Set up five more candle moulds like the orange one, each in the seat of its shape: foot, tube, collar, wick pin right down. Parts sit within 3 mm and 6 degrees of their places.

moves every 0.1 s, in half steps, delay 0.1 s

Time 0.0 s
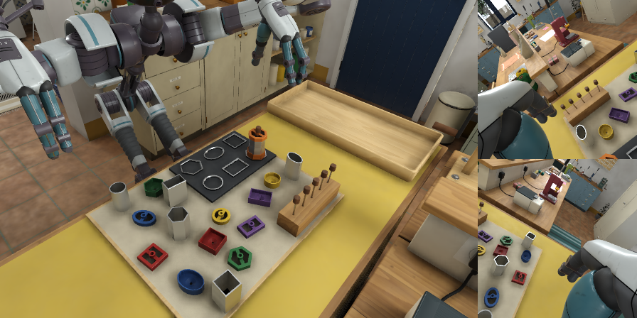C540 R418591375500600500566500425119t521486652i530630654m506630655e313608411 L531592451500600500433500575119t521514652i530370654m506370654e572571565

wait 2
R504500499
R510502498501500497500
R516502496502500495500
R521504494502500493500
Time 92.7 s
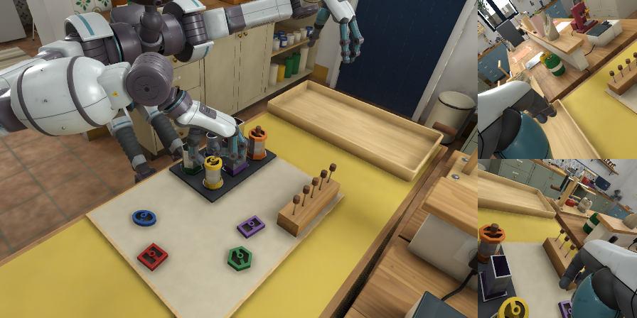C540 R498627393504600501600496499040t520517647i522601649m509554592e359600393 L576592491500600500437500577119t521514652i530370654m506370654e573588613

R532500401498508501500
R532504401498508501500t501499501
R532514401497508499500
R530526402497508499500e541508495
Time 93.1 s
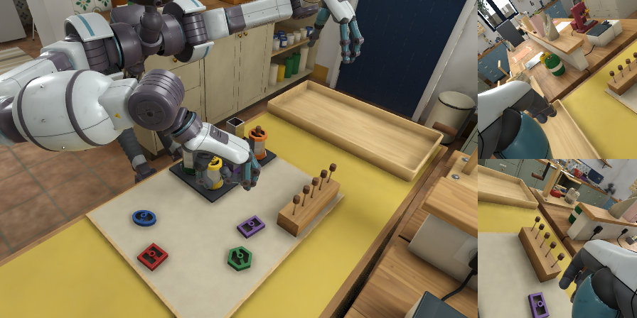C540 R505628372504600501600496494041t521516648i522601649m509554593e368601391 L576591491500600500437500577119t521514652i530370654m506370654e573588613

R529544409497508499500e539510495
R527558421496506500500
R521578438496506500500
R514590458496508500500
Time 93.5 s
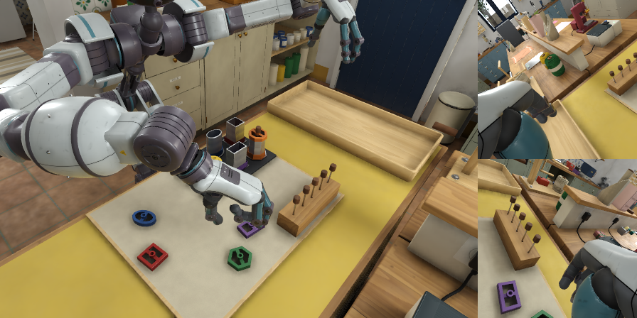C540 R511641355504600500599496489041t521516648i522601649m509554593e376605390 L576592491500600500437500577119t521514652i530370654m506370654e573588613

R508584476498508501500e502528499
R502564488
R501534497
hold
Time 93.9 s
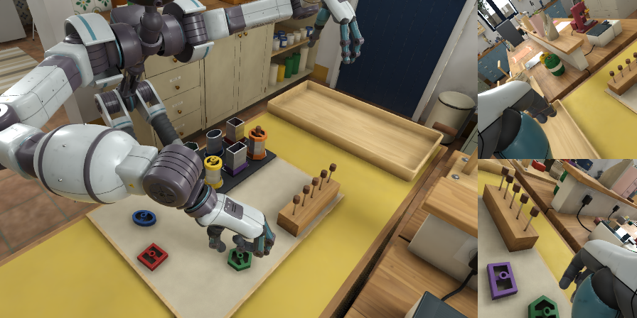C540 R511653352503600499599497486041t521516648i522601649m509554593e376610390 L576592491500600500437500577119t521514652i530370654m506370654e573588613

R500500500
hold
hold
hold
R500522500t501503494i501496495
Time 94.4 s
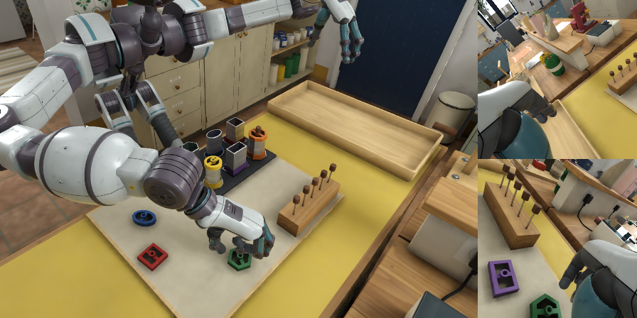C540 R511653352503600499599497486041t521516648i522601649m509554593e376610390 L576592491500600500437500577119t521514652i530370654m506370654e573588613

R500544500500502500500t502505491i502495492
R500552500t502504492i502496492
R500542500t501504492i501496492
R500526500t501504493i501496494
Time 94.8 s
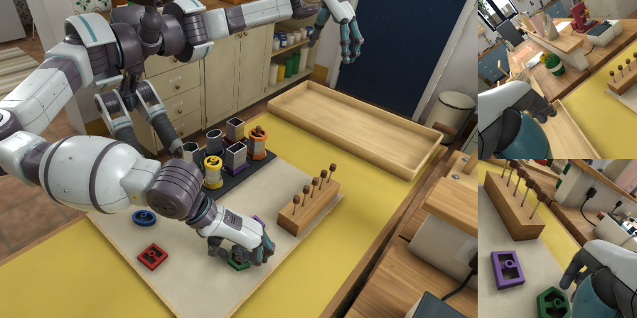C540 R511662352503600499599497485031t523522636i524593637m509554593e376614390 L576592491500600500437500577119t521514652i530370654m506370654e573588613

R498514501t501504495i501496496
Rt500499502i500500501
Rt500501504i500497501m500500498
Rt500503503i501495500m500499496
